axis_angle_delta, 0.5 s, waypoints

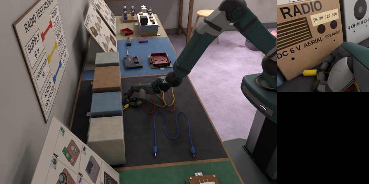R 711 -71 0, 69 44 -58, 56 -83 4, 1, tips 18 33 107, 19 56 108, 6 43 74. Base. Camera 833 772 655, -16 -81 -57, -98 22 -3

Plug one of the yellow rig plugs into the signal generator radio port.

position: -0.2 0.0 -0.2; rotation: 0.96 0.12 -0.26 0.5; gripper: 0.0; thumb: 0.0 0.5 0.0; index: 0.1 -0.8 -0.1; middle: 0.0 0.1 0.1
base: 0.0 0.0 0.0
